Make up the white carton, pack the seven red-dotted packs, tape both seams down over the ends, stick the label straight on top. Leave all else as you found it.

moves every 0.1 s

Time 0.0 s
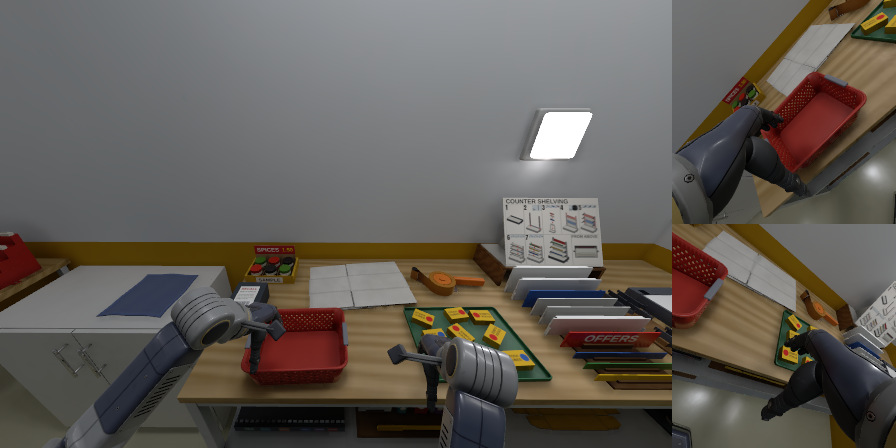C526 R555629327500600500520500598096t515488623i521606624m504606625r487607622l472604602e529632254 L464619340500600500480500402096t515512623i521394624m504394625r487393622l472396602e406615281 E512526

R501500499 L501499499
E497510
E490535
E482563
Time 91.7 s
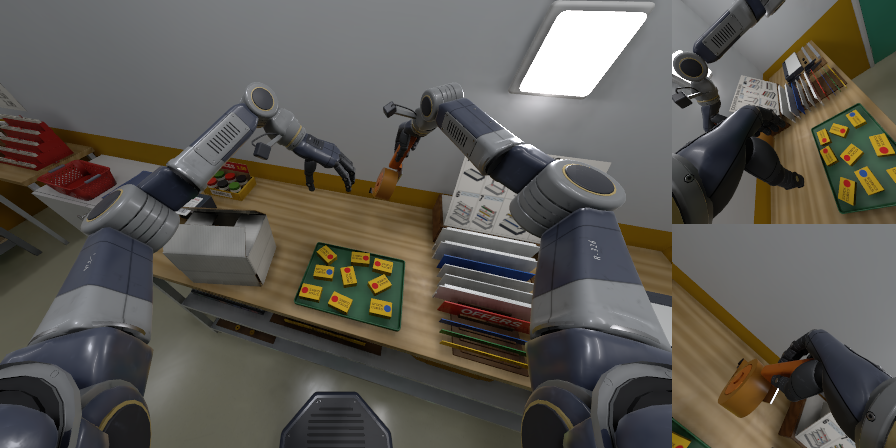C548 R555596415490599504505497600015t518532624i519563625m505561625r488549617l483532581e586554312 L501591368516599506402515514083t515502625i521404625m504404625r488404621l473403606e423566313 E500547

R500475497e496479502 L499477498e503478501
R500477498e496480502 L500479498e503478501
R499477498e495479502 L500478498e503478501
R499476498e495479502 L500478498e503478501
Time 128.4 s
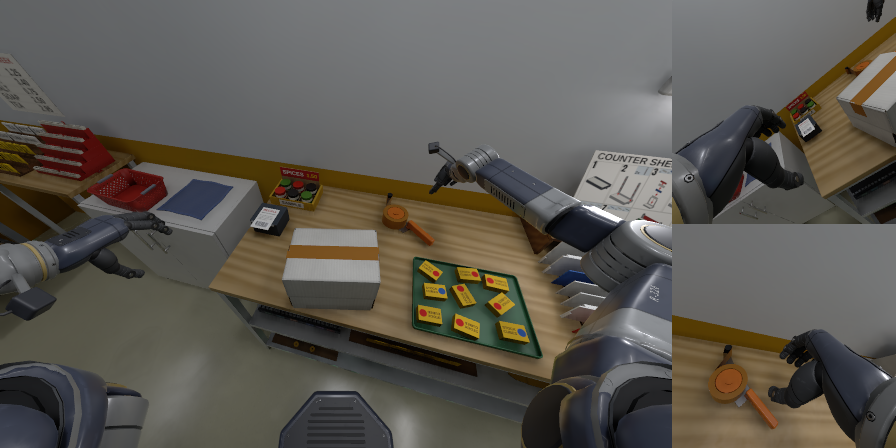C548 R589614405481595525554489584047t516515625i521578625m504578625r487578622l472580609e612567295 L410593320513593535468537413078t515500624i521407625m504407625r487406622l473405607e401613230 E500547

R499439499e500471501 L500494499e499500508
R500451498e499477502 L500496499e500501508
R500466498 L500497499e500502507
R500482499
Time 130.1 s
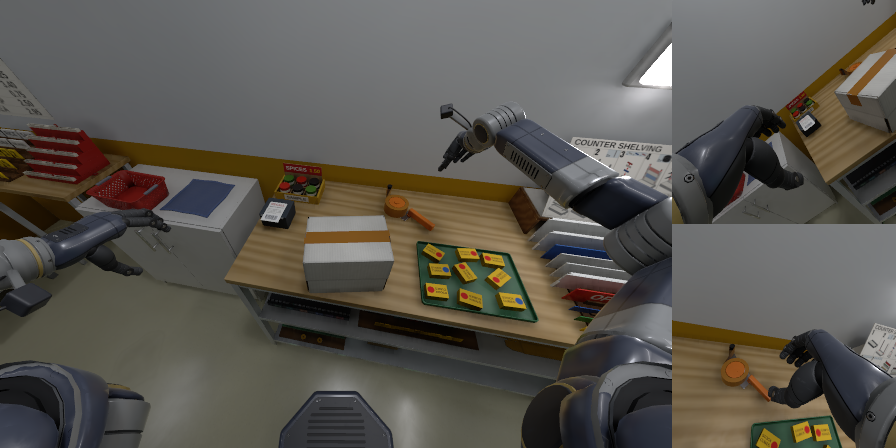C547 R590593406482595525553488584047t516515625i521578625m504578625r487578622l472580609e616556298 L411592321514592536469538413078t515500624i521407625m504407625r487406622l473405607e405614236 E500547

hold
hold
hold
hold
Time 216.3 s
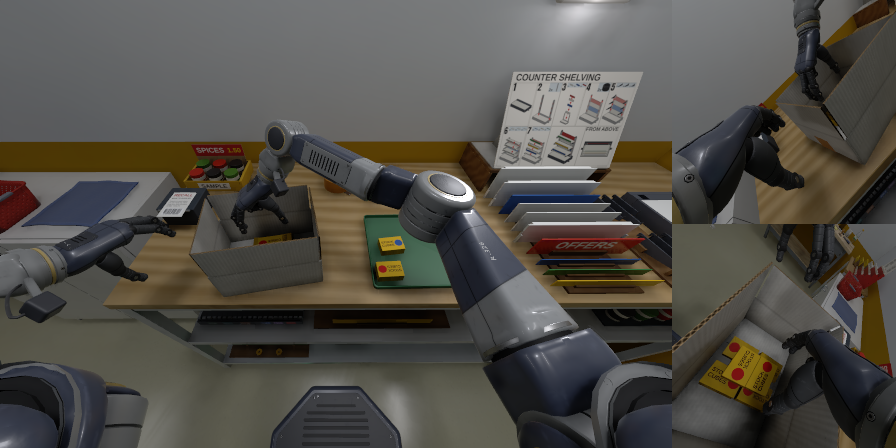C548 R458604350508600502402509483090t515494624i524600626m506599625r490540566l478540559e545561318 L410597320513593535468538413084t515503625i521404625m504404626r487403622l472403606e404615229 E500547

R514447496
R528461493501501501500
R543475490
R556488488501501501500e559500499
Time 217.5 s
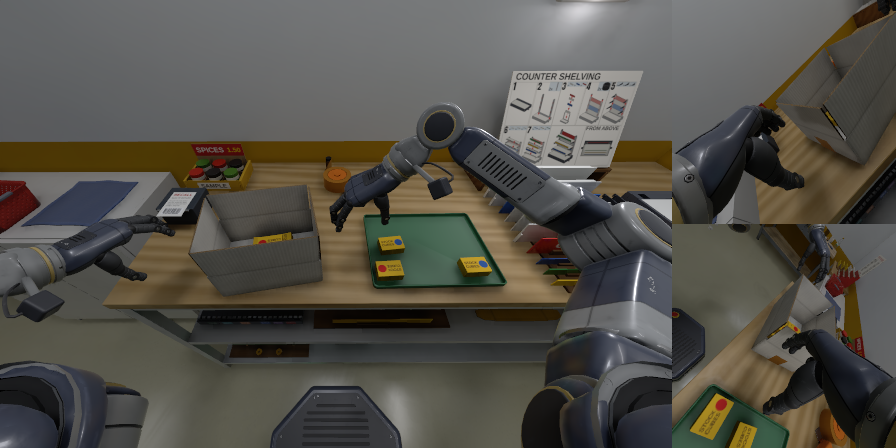C548 R522594337501600507401501490090t515494624i524600626m506599625r490540566l479539560e608566300 L410597320513593535468538413084t515503625i521404625m504404626r487403622l472403606e403615229 E500547

R541549491501502502500e528538461
R539552491501502502500e523536459
R533548492501501501500e516532463
R524539493501501501500e508525472
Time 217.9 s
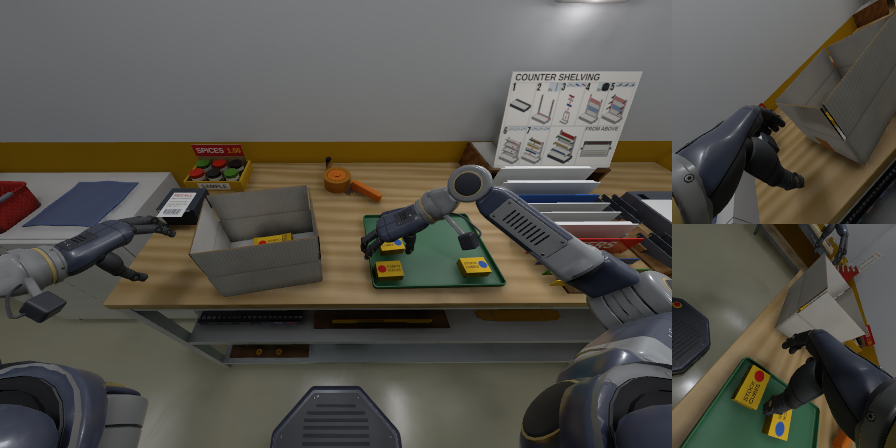C548 R538617334498600508400498493090t515494624i524600626m506599625r490540566l479539560e618583282 L410597320513593535468538413084t515503625i521404625m504404626r487403622l472403606e404615229 E500547

R514526496
R506511498
hold
hold
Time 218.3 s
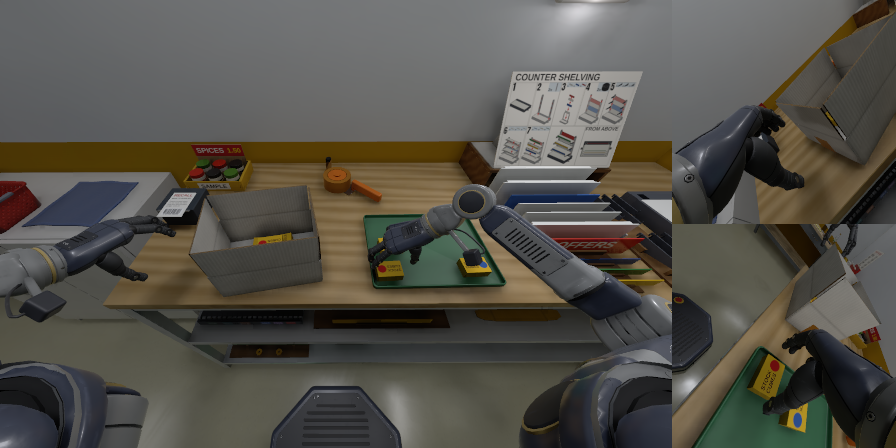C548 R542624333497600509400498494090t515494624i524600626m506599625r490540566l479539560e619587277 L410597320513593535468538413084t515503625i521404625m504404626r487403622l472403606e404615229 E500547

hold
R499512501
R498524503500501500500
R498523502
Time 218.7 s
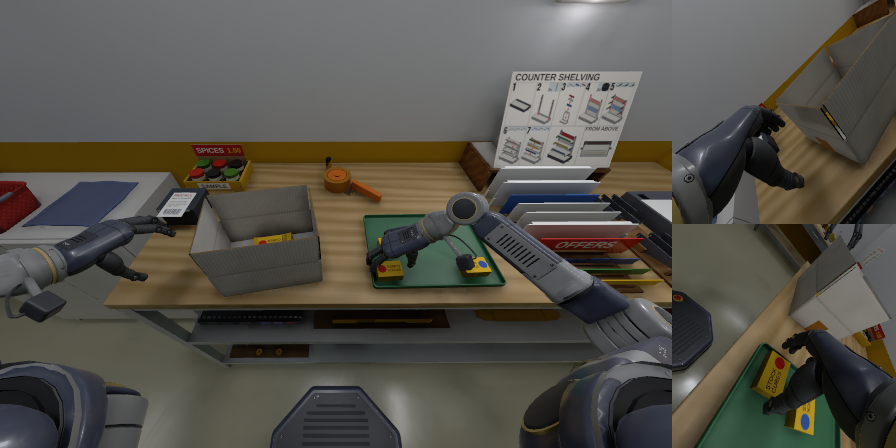C548 R541630334497600508400498494090t515494624i524600626m506599625r490540566l479539560e618590277 L410597320513593535468538413084t515503625i521404625m504404626r487403622l472403606e404615229 E500547

R500516500
R500509499
hold
hold
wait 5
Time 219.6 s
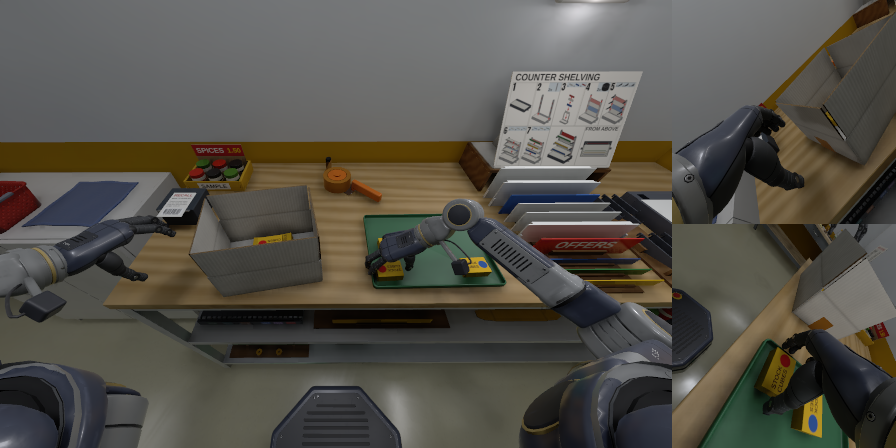C548 R541634334497600508400498495090t515494624i524600626m506599625r490540566l479539560e617593276 L410597320513593535468538413084t515503625i521404625m504404626r487403622l472403606e404615229 E500547

R500500499t500508500i500492500m500492500
Rt500512500i500489500m500488500
Rt500511500i500489500m500488500
Rt500498500i500502500m500499500
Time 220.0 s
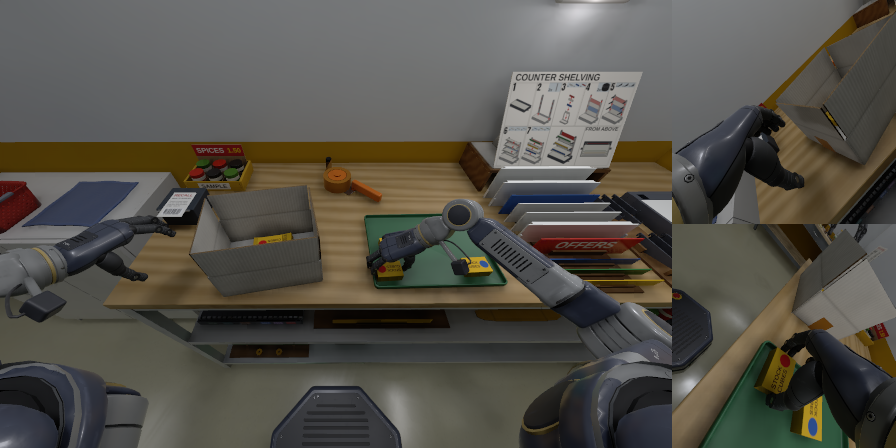C548 R541634334497600508400498494070t515505625i524590626m506590626r490540566l479539560e617593276 L410597320513593535468538413084t515503625i521404625m504404626r487403622l472403606e404615230 E500547

Rt500500501i500502501m500500499r500501499l500501498
Rt500505501i500500501m500499500r500500497l500500497
Rt501512500i500493500m500493500l501500497
Rm500493500r500500497l501500497
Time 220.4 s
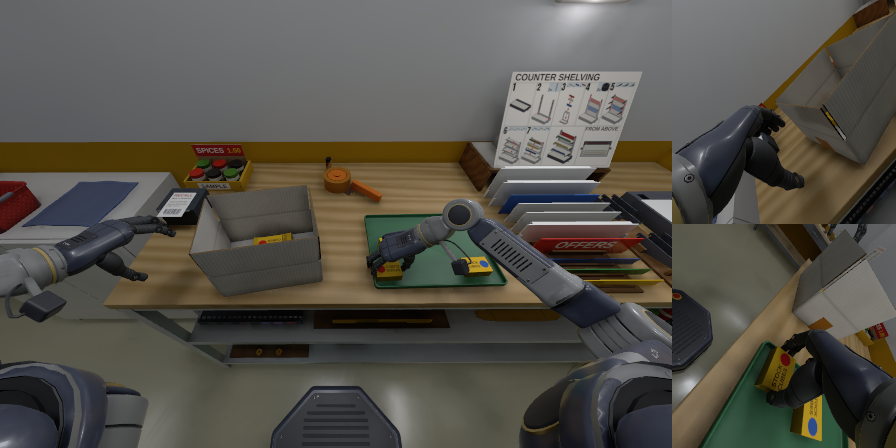C548 R541634334497600508400498495067t515508625i524590626m506590625r490540563l479539557e617593276 L410597320513593535468538413084t515503625i521404625m504404626r487403622l472403606e404615230 E500547

Rr500500497
Rt500507499i500495500m500493499r500500497l500500498
Rt500508499i500494500m500492499r500500497l500500498
Rr500500497l500500498
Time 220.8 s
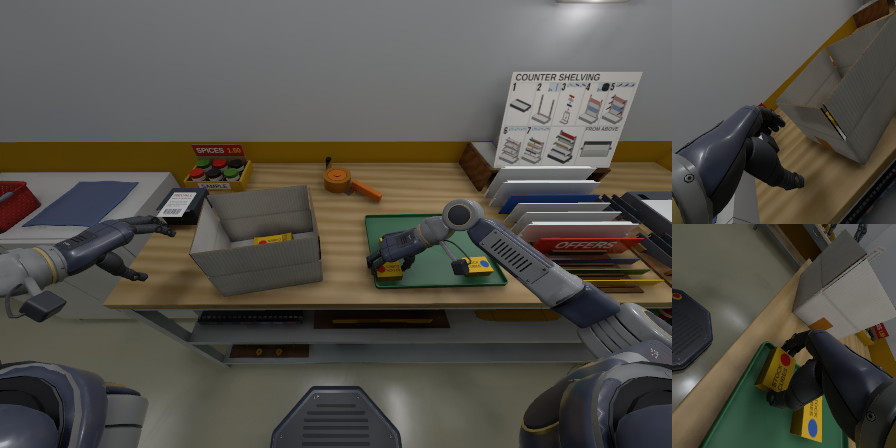C548 R541634334497600508400498495066t516509625i524589626m506589625r491540560l479539554e617593276 L410597320513593535468538413084t515503625i521404625m504404626r487403622l472403606e404615230 E500547

Rt500509500i499494500m500492500l500501498
Rr500501498l500501498
hold
R499489500e502490505
R496468500i500495500r499501499l500501499e503480512
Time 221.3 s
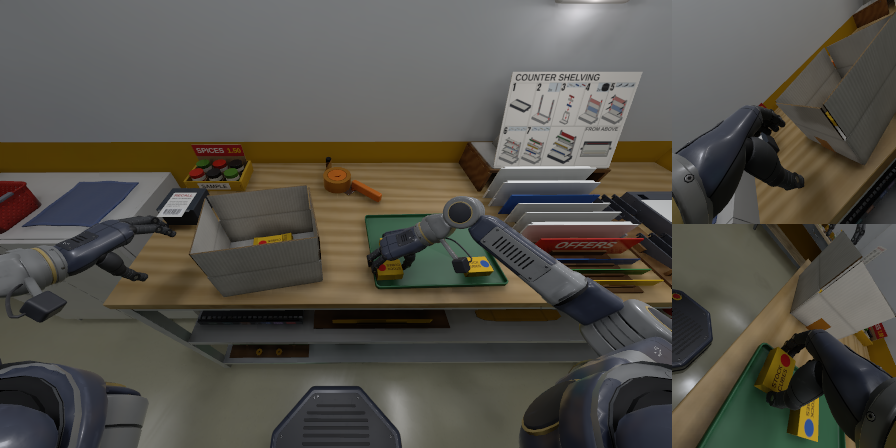C548 R541630334497600508400498495065t515508625i523588626m506588626r491541557l479540552e618591277 L410597320513593535468538413084t515503625i521404625m504404626r487403622l472403606e404615229 E500547

R489451500e501474519
R480444501500499499500e495470528
R473442502500498498500t499511499m500494499r500502499e489467534
R469443503500498498500e484463536
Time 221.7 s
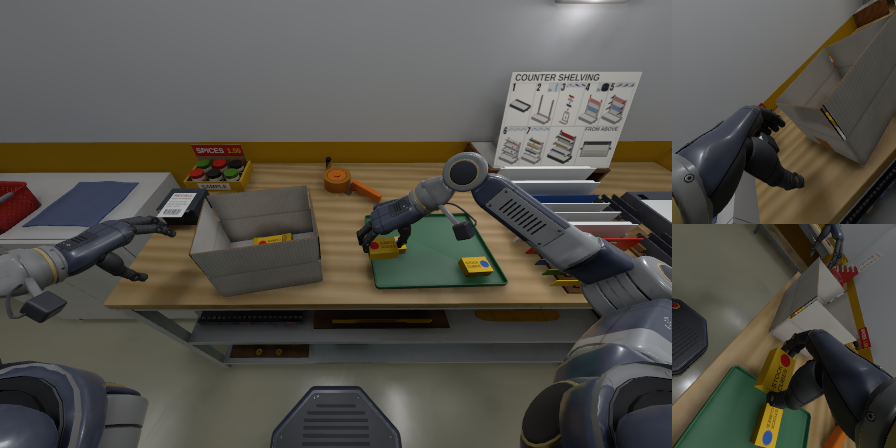C548 R531606335499600509400500493065t515508625i524588625m506588625r490542556l478541551e616578288 L410597320513593535468538413084t515503625i521404625m504404626r487403622l472403606e404615229 E500547

R467445503500498499500e479462535
R467446503500498499500e474462533
R464451504501498498500e471463531
R460461504501498498500e466468528
